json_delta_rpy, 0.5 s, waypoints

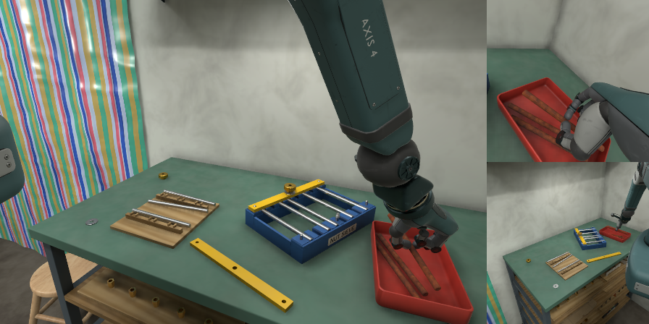R 353 -590 56, 26 5 -96, 6 -100 -4, 0, tips 18 35 106, 20 55 108, 6 45 63. Base. Camera -112 -331 393, 93 8 -36, 9 -100 0

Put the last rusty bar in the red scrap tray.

{"arm": {"position": {"x": 0.3, "y": -0.2, "z": -44.5}, "rotation": {"roll": -0.1, "pitch": -0.1, "yaw": 0.0}, "thumb": {"thumb_x": 0.6, "thumb_y": 10.4, "thumb_z": -5.9}, "index": {"index_x": 0.8, "index_y": -10.1, "index_z": -6.3}, "middle": {"middle_x": 0.0, "middle_y": 0.0, "middle_z": -0.1}}}
